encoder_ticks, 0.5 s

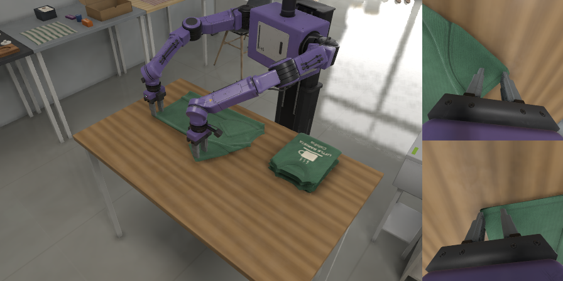R joints 87 22 75 52 -55 -91 -49, 647 -196 27, 0 0 -100, -97 -25 0, 36. L joints 98 15 51 55 -38 -79 -23, 638 165 27, 0 0 -100, 97 25 0, 38. Torso joints 718. Base. Camera 1159 1025 941, -42 -63 -65, -82 57 -2
3043,2302,2902,2642,1423,1018,1496,36,3166,2222,2633,2671,1613,1153,1787,38,718,0,0,2048

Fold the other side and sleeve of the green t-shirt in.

3018,2291,2921,2618,1400,1024,1485,36,3149,2216,2629,2656,1607,1167,1776,38,718,0,0,2048
